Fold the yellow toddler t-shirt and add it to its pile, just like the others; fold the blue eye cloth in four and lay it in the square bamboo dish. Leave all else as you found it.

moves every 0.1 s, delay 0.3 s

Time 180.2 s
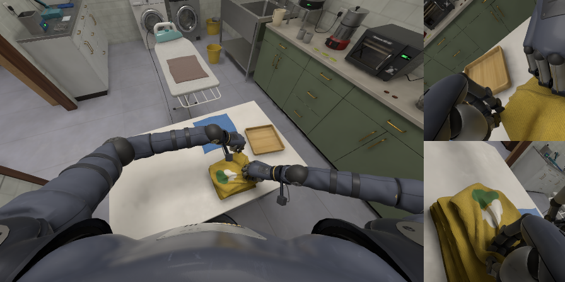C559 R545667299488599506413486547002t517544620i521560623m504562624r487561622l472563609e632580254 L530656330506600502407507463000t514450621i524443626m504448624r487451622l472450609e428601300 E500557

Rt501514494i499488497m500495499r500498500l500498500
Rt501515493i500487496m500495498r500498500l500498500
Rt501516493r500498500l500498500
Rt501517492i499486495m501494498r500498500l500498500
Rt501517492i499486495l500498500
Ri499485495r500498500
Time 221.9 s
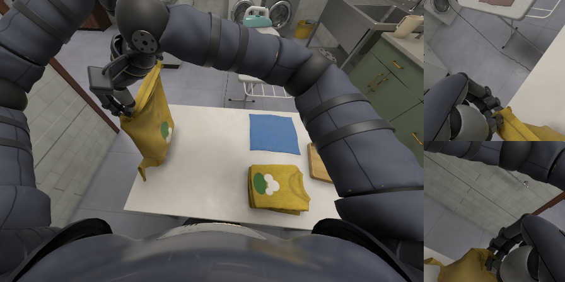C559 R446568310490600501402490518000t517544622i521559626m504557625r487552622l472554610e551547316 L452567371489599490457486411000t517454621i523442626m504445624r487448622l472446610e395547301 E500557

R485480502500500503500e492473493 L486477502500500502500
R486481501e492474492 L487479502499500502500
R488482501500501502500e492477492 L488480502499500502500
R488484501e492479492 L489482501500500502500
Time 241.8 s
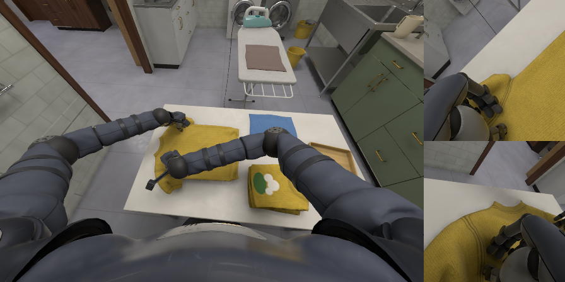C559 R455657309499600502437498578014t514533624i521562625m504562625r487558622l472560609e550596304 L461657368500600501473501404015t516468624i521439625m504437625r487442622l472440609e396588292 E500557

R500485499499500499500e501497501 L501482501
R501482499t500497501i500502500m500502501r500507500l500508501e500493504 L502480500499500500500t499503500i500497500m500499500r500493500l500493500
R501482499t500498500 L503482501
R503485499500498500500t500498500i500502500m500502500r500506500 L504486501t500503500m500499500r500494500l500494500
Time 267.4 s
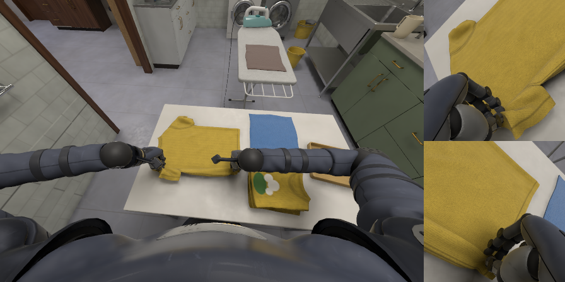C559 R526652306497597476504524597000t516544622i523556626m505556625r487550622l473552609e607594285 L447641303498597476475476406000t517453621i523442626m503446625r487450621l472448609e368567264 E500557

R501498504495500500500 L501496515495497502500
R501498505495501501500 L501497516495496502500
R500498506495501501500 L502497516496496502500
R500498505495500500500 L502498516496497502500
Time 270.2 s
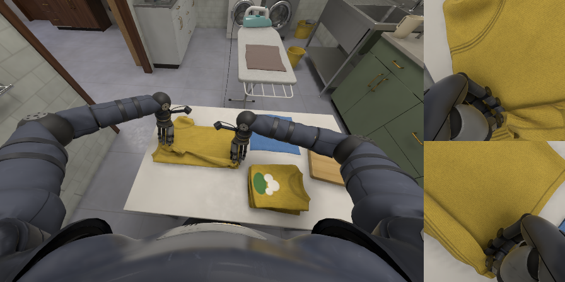C559 R527653316493572431507569572000t516544622i523556625m505555625r487550622l473552609e600591293 L450651338493572431515433427000t517453621i523442626m503446625r487450621l472448609e399575301 E500557

L500500499500500500500
hold
L500500500
hold
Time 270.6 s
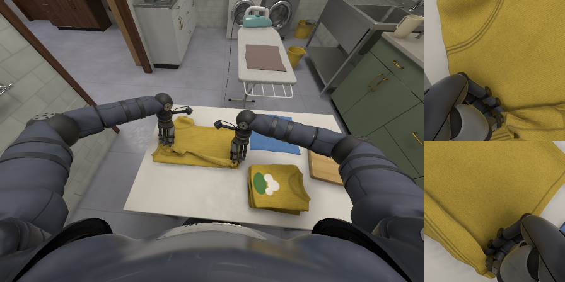C559 R527653316493571429507571570000t516544622i523556625m505555625r487550622l473552609e599591293 L450652338493571430517431429000t517453621i523442626m503446625r487450621l472448609e401576301 E500557

hold
R500499499t503521490m500492496 L500499499i496518493
R500498498t502512495i497490496m500496498r500504500l499503500 L500498498t500490495i497513495m501503498r500497501l500497500
R500498497t500498500i498499498m500501499r500507500l500505500 L501497498t499505501i498504498m501497500r500492501l498492500
R500498497t500490502i498503500m500504500r501507500l499509500 L501497498t499512503i500500499m501495501r501493500l500492500
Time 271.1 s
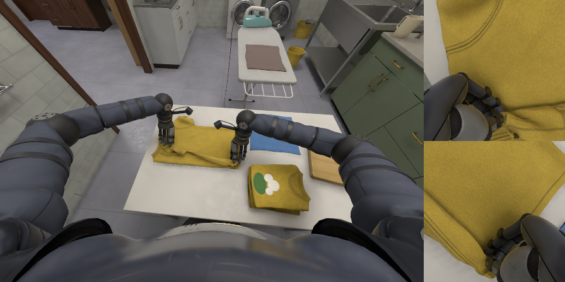C559 R527653316493571430507571570000t516544622i523556625m505555625r487550622l473552609e599591293 L450652338493571430517431429000t517453621i523442626m503446625r487450621l472448609e401576301 E500557

R500498497t500485503i499507500m500508500r500510500l500510500 L501498498t498517503i500495499m500491500r500489500l500491500e499495501
R500497498m500506501r500507500l500506500 L500498497t499513502i500496500m500495500r500495500l501495500
R500497498t500492501i500507500m500506500r500508500l500507500 L501497497t500509500i500493500m500493500r500492500l500493500
R499497498t500497500i500503500m500503500r500504500l500504500 L501498497t500503500i500496500m500497500r500496500
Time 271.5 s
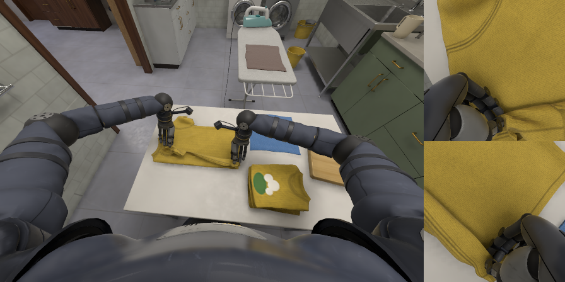C559 R527652315493571430507571570005t515538623i521558625m504558625r488557622l472559609e600591293 L450651337493571430517431429003t516461623i521442625m504442625r488443622l472440609e400576301 E500557

R499498497t500496500i500505500m500505500r500506500l500506500 L501498498t500504500i500494500m500494500r500494500l500493500
R500498498i500503500m500503500r500503500 L500498498
R500498498t500495500i500505500m500505500r500505500l500506500 L500497498t500506500i500495500m500495500r500494500l500495500
R500497498t500497500i500502500m500503500r500503500l500503500 L501497497t500504500r500497500
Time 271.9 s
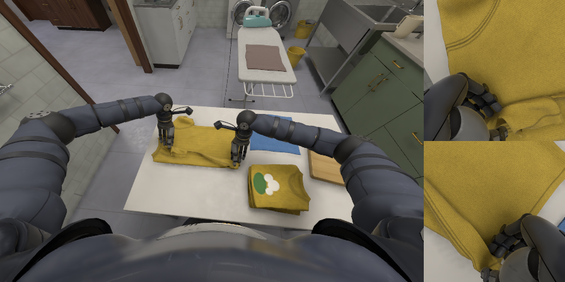C559 R526651314493571430507571570022t515528625i521565625m504565625r488566622l472567609e600591293 L450650336493571430517432429022t515472624i521435625m504435625r487434622l472433609e400574301 E500557

R500497498503500500500t500496500i500503500m500504500r500504500l500503500 L501498498502500500500t500504500i500497500m500497500r500497500l500497500
R500498499505500499500t500497500i500503500r500503500l500503500 L500498499505501499500t500503500i500497500m500497500r500497500l500497500
R499498500507499499500t500497500m500502500 L500498499507502498500
R498497500509499500500t500497500i500503500m500503500r500503500l500503500 L500497499509502498500t500503500i500497500m500497500r500497500l500497500
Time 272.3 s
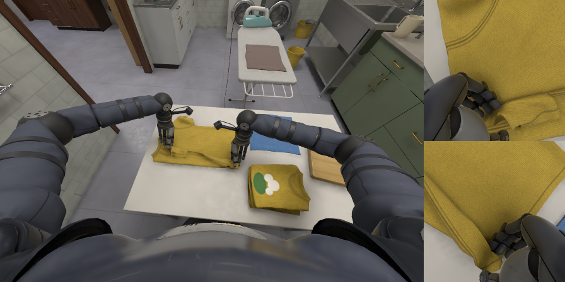C559 R526650313493571430507570571032t515524625i521570625m504570625r488571622l472573609e601590293 L451649335493571430517432429033t515477624i521429625m504429625r487429622l472427609e399574301 E500557

R499497500511499500500r500502500 L500497498510502498500
R500497499512499499500t500497500i500503500m500503500r500503500l500503500 L501497498511502497500t500503500i500497500m500497500r500497500l500497500
R500497499512500499500 L500498498512502497500
R499497498513500499500t500496500i500503500m500503500r500503500l500503500 L500498498513502497500t501504500i500497500m500497500r500497500l501497500
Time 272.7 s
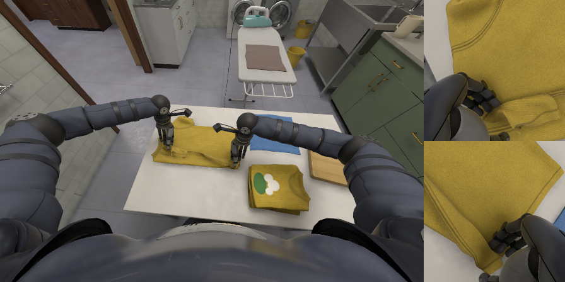C559 R526649313494579439507561579039t515520625i521574625m504574625r488575622l472577610e602590292 L451649335493579439513440421039t515480624i521426625m504426625r487425622l472423610e395573298 E500557

R498497498514499499500i500503500e504498498 L501497497514503497500
R498497498515499499500t500497500i500503500m500503500r500503500l500503500 L501497497515503497500t500503500i500497500m500498500r500497500l500497500
R499497498515499499500 L501497497515502497500
R499498497515499499500 L501498496515502498500t500501500i500499500m500499500
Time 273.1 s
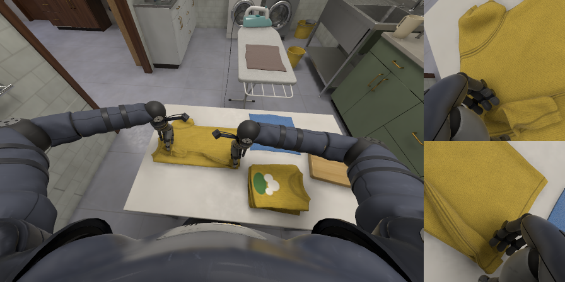C559 R526649313496589455507545589046t514517625i521577625m504577625r487578622l472580610e604590290 L451648335495589455508455411046t515484624i521423625m504423625r487422622l473420610e389572293 E500557

R499498496515499499500 L502498494515503498500
R498498495515498499500 L503498493515502498500
R498499495514498499500 L504499492514502498500
R498499495514499499500 L504499492514502499500e494504490
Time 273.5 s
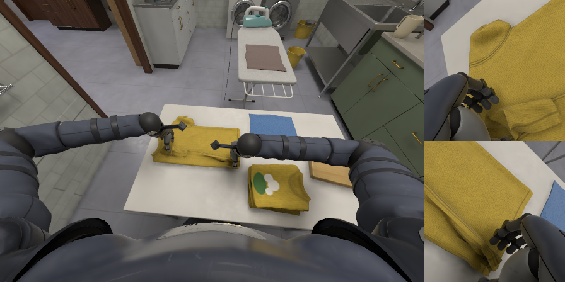C559 R525648313498597476506524597050t514515625i521579625m504580625r487580622l472582610e605590289 L451647334497597476503476403050t515486624i521421625m504421625r487420622l472418610e384573287 E500557

R498500494513500499500 L504499492513502499500
R498499493512499498500 L504499492512502498500
R498500494511499499500e496506499 L503500491511501498500
R498500495510499499500 L503500492510501499500
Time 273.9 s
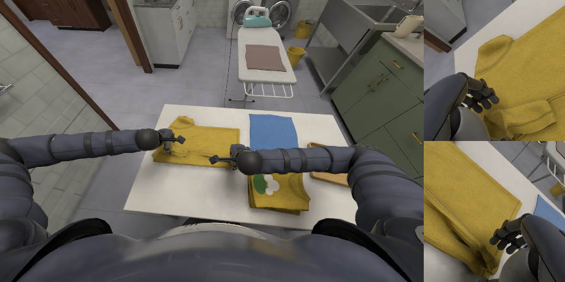C559 R525647312500600498505502600050t514515625i521579625m504580625r487580622l472582610e605593287 L453647332499600498500498400050t515486624i521421625m504421625r487420622l472418610e380575282 E500557

R499500496508500499500 L503500494508501500500
R499500496506500499500 L502500496506501500500
L502500497
hold
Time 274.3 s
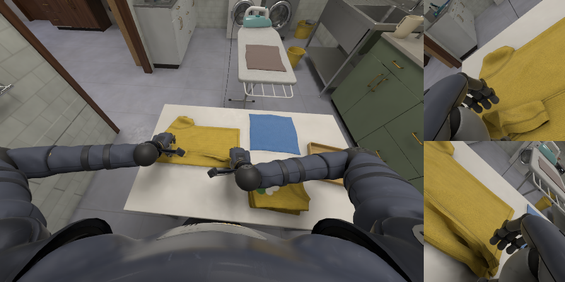C559 R524647310502599513503487599050t514515625i521579625m504580625r487580622l472582610e603596286 L455646329501599513498513401050t515486624i521421625m504421625r487420622l472418610e378578278 E500557

hold
hold
R500500502 L500501500
R500501505501501501500 L501502500501500499500
R500501507 L501503499
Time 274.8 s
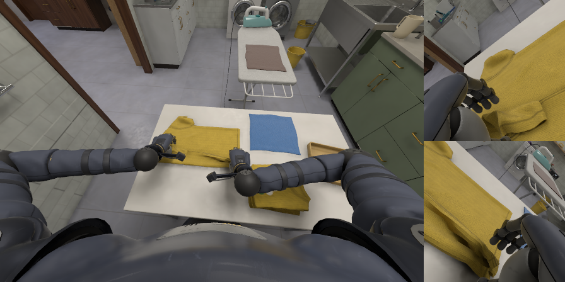C559 R524647310502598517503483598050t514515625i521579625m504580625r487580622l472582610e602598286 L455646328501599517497517402050t515486624i521421625m504421625r487420622l472418610e378579277 E500557

R501502508501501500500 L501504499501500500500
R501502508501502500500 L501504499
R500502508501502500500 L501504500501499500500
R500503508501502500500 L501504500
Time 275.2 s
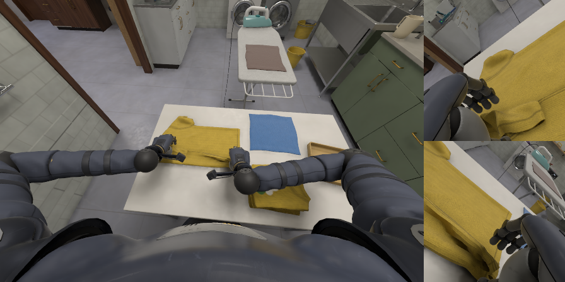C559 R524648312502598518504482598050t514515625i521579625m504580625r487580622l472582610e602598286 L456647328502598518497518402050t515486624i521421625m504421625r487420622l472418610e378580276 E500557

R500503508501502500500 L502504500501499500500
R500503507501502501500 L501505499
R501504506501502501500e497499502 L501505500501499500500
R501505505501503500500 L500505501501499499500
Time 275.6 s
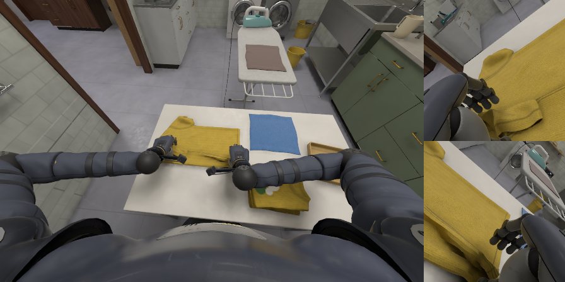C559 R524649316502598519507480598050t514515625i521579625m504580625r487580622l472582610e602598286 L456649328502598519498519402050t515486624i521421625m504421625r487420622l472418610e379582277 E500557

R501506504501503500500 L500506502501498499500
R502507503500503501500 L499506504500497500500
R502507503500502501500 L500505505500497500500
R502505504500502501500 L501503506500498499500
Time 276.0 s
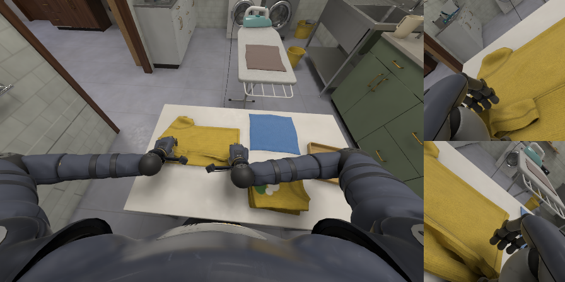C559 R524651318502598521511479597050t514515625i521579625m504580625r487580622l472582610e601598287 L456651328502598520500520402050t515486624i521421625m504421625r487420622l472418610e380583277 E500557

R502504504500502500500 L501502507500498499500e503499506
R502502504500502500500 L500501509
R502501505 L500501511500499500500
R503500507500501500500 L501501513500499500500
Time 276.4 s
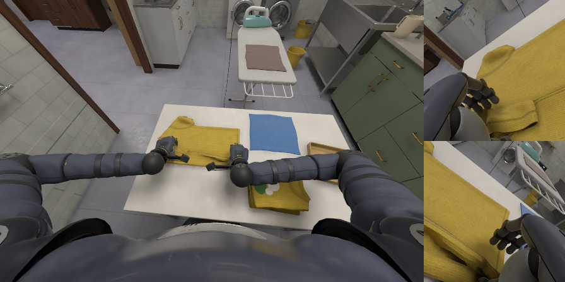C559 R525653320502598521515479597050t514515625i521579625m504580625r487580622l472582610e601599286 L456653330502598520504520402050t515486624i521421625m504421625r487420622l472418610e381585278 E500557

R504500507 L502500515500499500500
R504501507500501500500 L501500516
R503501507 L500501516500499500500
R503500507501501501500 L500500516
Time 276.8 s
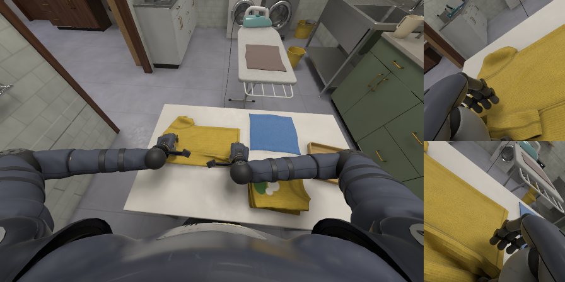C559 R526653322502598521517479596050t514515625i521579625m504580625r487580622l472582610e601599286 L457654335502598521505520402050t515486624i521421625m504421625r487420622l472418610e383585280 E500557

R503500508 L501500516500499500500
R503500508500501500500 L500500515
R504500507 L499500515e504497506
R504500507 L499500515e504497506
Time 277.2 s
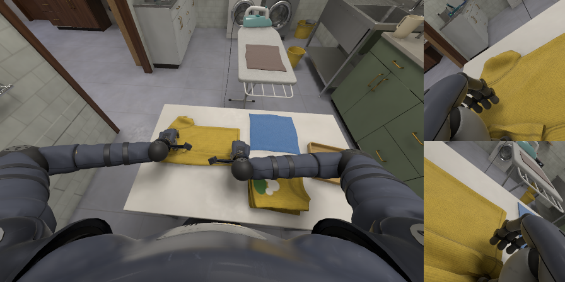C559 R528654325502598521518479596050t514514625i521579625m504580625r487580622l472582610e602598286 L457654342502598520507520402050t515486624i521421625m504421625r487420622l472418610e385585283 E500557

R504501507 L499500515e504497506
R504501507 L498500515e503498505
R505500507 L498500516e503498505
R504500507 L498500515e503499504
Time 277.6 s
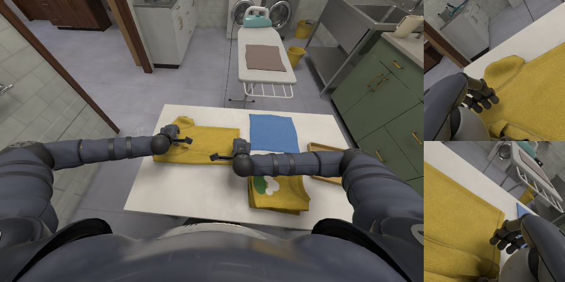C559 R529654329502598521519479596050t515514625i521579625m504580625r487580622l472582610e603598286 L457654349502598520507520402050t515486624i521421625m504421625r487420622l472418610e387584285 E500557

R503500507t501500500 L498500514e503499504
R503501506 L498500513e503499504
R504501506 L498500512e503499504
R503500506 L499500510e503499503
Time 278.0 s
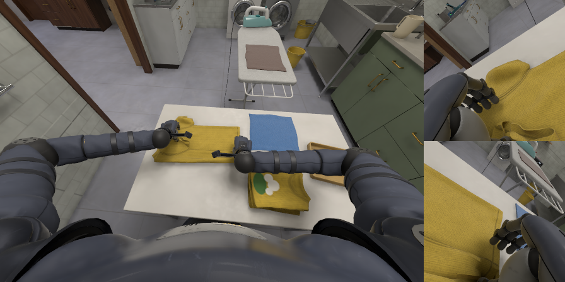C559 R531654332502598521519479596050t515514625i521579625m504580625r487580622l472582610e604596286 L456654356502598520507520402050t515486624i521421625m504421625r487420622l472418610e388584288 E500557

R502499505t499500500 L499500509e503499503
R502498505500499500500 L500498508501501500500e502498503
R501497505500497500500 L499497507501502500500
R501495504500497499500 L500495506500503500500
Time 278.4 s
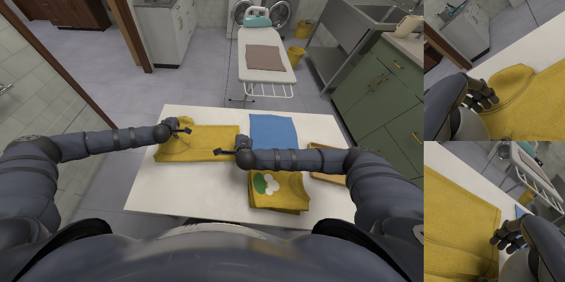C559 R532655334502598521519479596050t516514625i521579625m504580625r487580622l472582610e605595286 L455655361502598520507520402050t515486624i521421625m504421625r487420622l472418610e390583289 E500557

R501494503500497499500 L500493506500503501500
R500493503e503493503 L500492505500502501500
R500492503500498500500e502492504 L500492504500502500500
R500492503500497500500 L500492503500502500500
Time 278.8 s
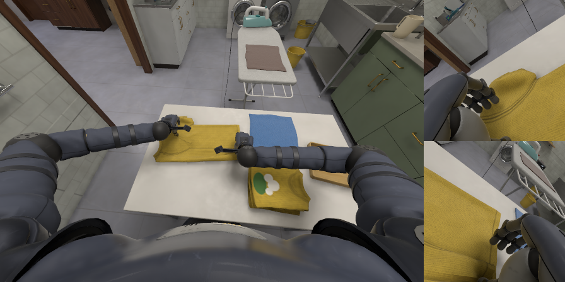C559 R533653336502598521515479597050t515514625i521579625m504580625r487580622l472582610e606594286 L455653364502598521504521402050t515486624i521421625m504421625r487420622l472418610e390582290 E500557

R500493502 L500493503500502500500
R500494502500499499500 L500494503500502500500
R500495502500499499500t500501500i500499500r500497500l500497500 L500495502t500499500r500501500l500501500
R500496504499499500500m500499500r500499500l501499500 L500496503499501501500
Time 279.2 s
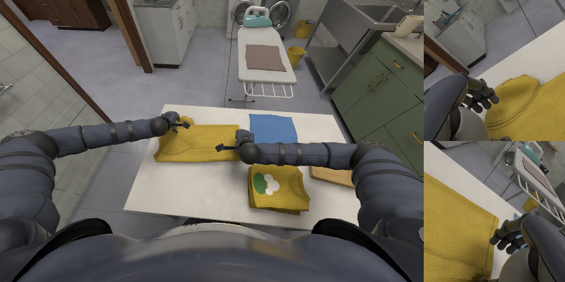C559 R533650337502598521511479597050t515514625i521579625m504580625r487580622l472582610e607591287 L455649365502598521501521402050t515486624i521421625m504421625r487420622l472418610e390580291 E500557

R500498507r500497500l500498500 L501497505499501501500l500501500
R500499511498500500500t500505500i500498500m500498500r500499500 L502497507498501500500t500495500i500503500m500501500r500501500
R500498513497500500500t500503500i500498500m500497500r500499500 L502497509497502500500t500498500m500502500r500502500l500502500
R500498515496500501500t500505500i500497500m500498500l500499500 L502496510496502501500t500496500
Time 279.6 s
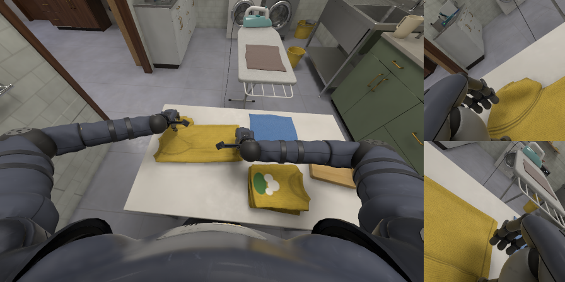C559 R533648339502598520510480597049t515515625i521579625m504579625r487578622l472581610e607589288 L455648367502598520499520402049t515485624i521421625m504421625r487421622l472419610e389578291 E500557

R500498516496500501500t500501500m500497500r500498500l500498500 L502496511496501501500t500499500i500501500m500502500r500502500
R500497517496500501500t500504500i500498500m500499500 L502495512496502500500t500497500i500502500m500501500l500501500
R500498518495500500500t500501500i500498500m500497500r500497500e495491509 L502495512496502500500t499500500m500502500r500502500l500502500
R499498518495500500500t500504499i500498500m500499500l500498500 L502495512495502501500t500497500m500501500
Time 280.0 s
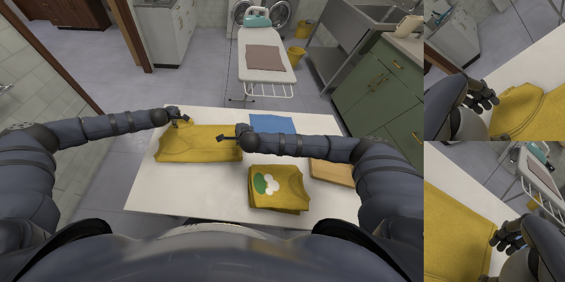C559 R533647344501599515510485598042t515519625i521576625m504576625r488577622l472579610e606588290 L456646370501599515496515401044t515482624i521423625m504423625r487422622l472421610e391576294 E500557

R499497518496500500500t500501500i500497500m500497500r500497500 L503496512495502501500t500499500i500502500m500503500r500502500l500502500
R500498517496500501500t500504500i500498500m500499500l501497500 L502496512496502501500t500497500m500501500
R500498517496500501500t500501500i500498500m500497500r500498500 L502496511496501501500t500499500m500502500r500502500l500502500e509491509
R501498515496500500500t500503500i500498500m500499500l500498500 L502495510496501500500t500497500i500501500
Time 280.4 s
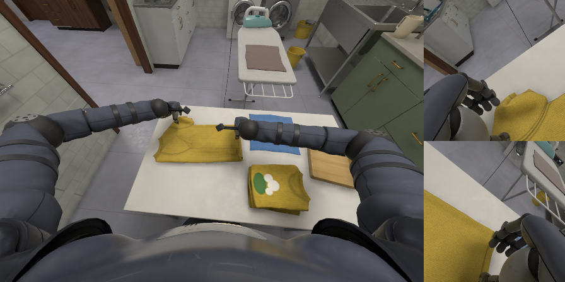C559 R533647352501600508510492599037t515522624i521574625m504574625r488574622l472577610e604585293 L457644376501600508493508401040t515480624i521425625m504424625r487424622l472422610e395574298 E500557

R500498514497500500500t500499500i500499500r500499500l500498500 L502496510497501500500t500501500i500501500m500502500r500502500
R500498511498500500500i500499500m500499500r500499500 L502497508498501500500t500501500
R500499508498500500500 L501497506498501500500
R500499504
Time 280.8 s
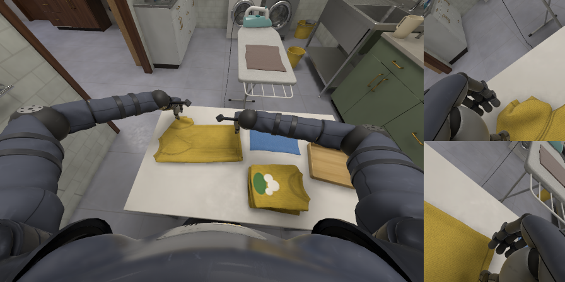C559 R533646359501600502510498599032t515525624i521571625m504571625r488572622l472574610e602583296 L458643380501600502491502400036t515478624i521427625m504427625r487426622l472424610e399570301 E500557

hold
hold
R500500500 L500500500
hold
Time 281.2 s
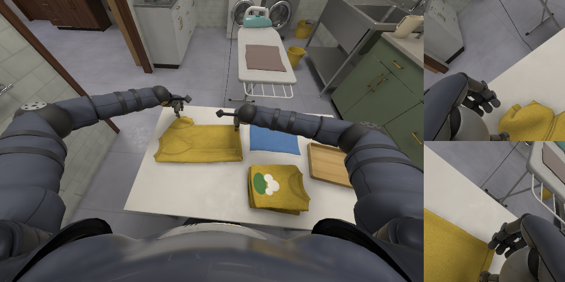C559 R533646362500600500510500599032t515523624i521570625m504570625r488571622l473573610e600582297 L459642382500600500490500401036t515479624i521428625m504428625r487427622l472424610e401569303 E500557

R500501501 L500500500499500500500
R501501502500499500500 L500501501498501500500
R502502504501499500500t500501500 L499502503496501501500
R502502505501499500500 L499503504494502501500
R502504506501498500500m500499500r500499500 L499503505493502501500
R502504506501498500500 L500504505492502500500
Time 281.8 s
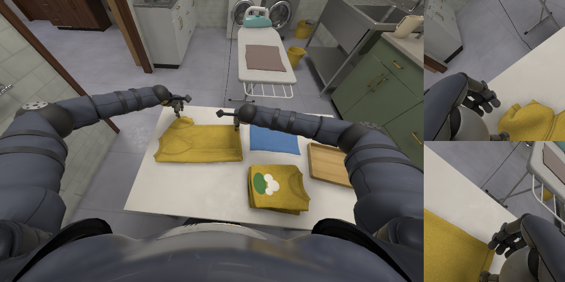C559 R533646362500600500509500600032t515523624i521570625m504570625r488571622l473573610e600583298 L459643382500600498489498401036t515479624i521428625m504428625r487427622l472424610e401569304 E500557

R503505506501498500500i500499500l500499500 L500506504491502500500
R502506506501497500500 L500507504490502500500
R502508505t500501500 L499508504490502501500
R501508504501498500500 L499508504490503501500
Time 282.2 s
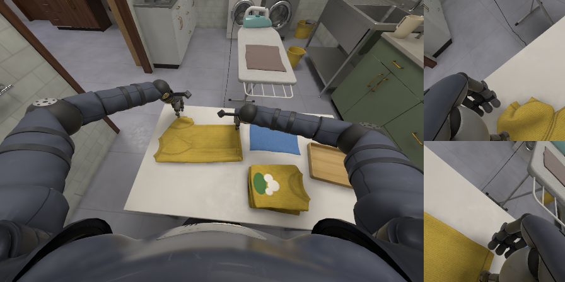C559 R534647365500600502507498600031t515524624i521570625m504570625r488570622l473573610e600583297 L458644384499599486486486402036t515479624i521428625m504428625r487427622l472424610e406569306 E500557

R501508503501498500500e500500500 L500509503491503501500
R501508501501497500500 L500509502492502500500
R501508501 L500510500494501500500
R500510500 L500510500
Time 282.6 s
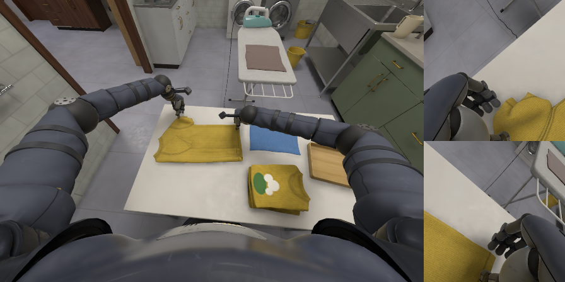C559 R535651367500600503503497600030t515524624i521569625m504570625r488570622l473572610e599584297 L458648385497596471483471406036t515479624i521428625m504428625r487427622l472424610e414571309 E500557

R499510500 L500510500499500501500
R500509499 L499510500499500501500
R500508499 L500509500498500500500
R500507500 L501507500
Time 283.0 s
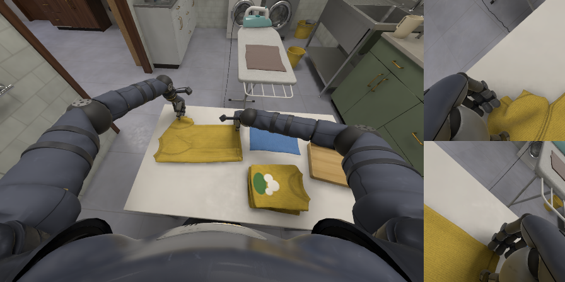C559 R535655367501600503501497600030t515525624i521569625m504570625r488570622l473572610e599585297 L458652385497594465482465408036t515479624i521428625m504428625r487427622l472424610e420574311 E500557

R500505500 L500505501
L499502502500498501500
R501504500 L499501503500497502500
L498501504500496502500
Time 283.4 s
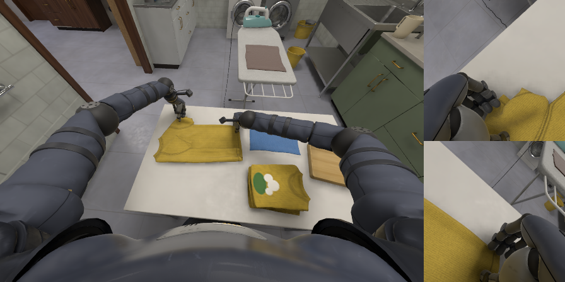C559 R535657368500600504501496600030t515524624i521569625m504570625r488570622l473572610e598587297 L458655385497593463482463409036t515479624i521428625m504428625r487427622l472424610e424577312 E500557

L498501505500496502500
L497500506500495502500
L497500506500495502500
L497501506500494502500i500498501
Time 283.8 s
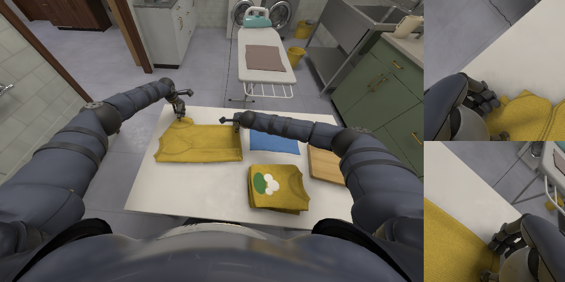C559 R535657368500600503501497600030t515525624i521569625m504570625r488570622l473572610e598587297 L457656386496593463487462408036t515479624i521429625m504428625r487427622l472424610e426577312 E500557

L497501506501494503500
L497500506501494503500
L496501506500494503500
L495501505500494502500
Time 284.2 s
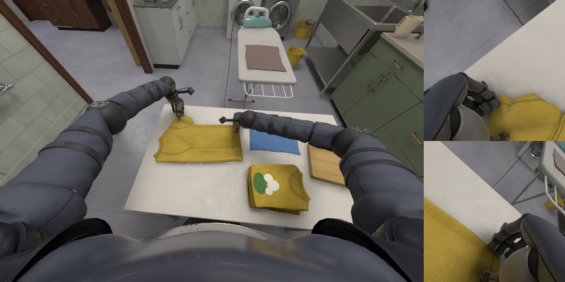C559 R535657368500600503501497600030t515525624i521569625m504570625r488570622l473572610e598587297 L456655389497593463496462407035t515479624i521429625m504428625r487427622l472424610e429577313 E500557

L496501504500495502500
L496501505500495502500
L497501504500496502500i500498500
L498501503500497502500
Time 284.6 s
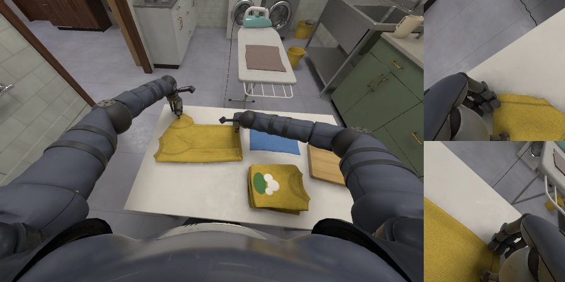C559 R535657368500600503501497600030t515525624i521569625m504570625r488570622l473572610e598587297 L454655391497593463505463407036t515479624i521428626m504428625r487427622l472424610e433576314 E500557

L498499502501498501500i500497500
Rt501499501 L499497501502499500500
L500494500504500500500e479490500
L501492498506500500500i500501500
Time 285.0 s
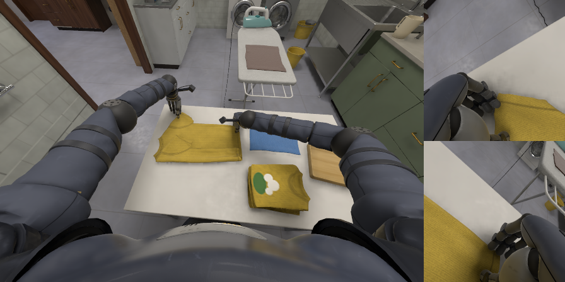C559 R535657368500600503501497600030t515525624i521569625m504570625r488570622l473572610e598587297 L453655392496593463511464407036t515479624i521428626m504428625r487427622l472424610e436577314 E500557

Rt501500500 L501493497507500499500
L502496497507501499500
L503498497508501499500
L504499496508501499500
